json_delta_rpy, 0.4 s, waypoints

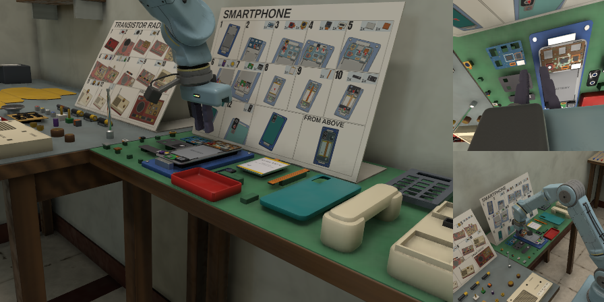R 623 -35 55, 21 0 -98, 0 -100 0, 17. Camera 104 -597 222, 70 66 -28, 69 -72 4

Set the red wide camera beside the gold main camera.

{"arm": {"position": {"x": -6.9, "y": -28.0, "z": -10.7}, "rotation": {"roll": 0.0, "pitch": -4.0, "yaw": -0.5}}}
